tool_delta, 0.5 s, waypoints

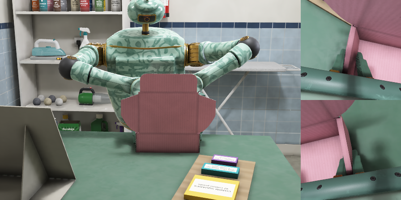R -46 478 1328, -1 86 -51, -100 1 3, 9. L 164 461 1315, -1 85 -52, -100 1 3, 27. Base. Camera 500, 0 24 97, 100 0 0

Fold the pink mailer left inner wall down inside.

R500498501501501500491 L493488503500500500487 B500500500
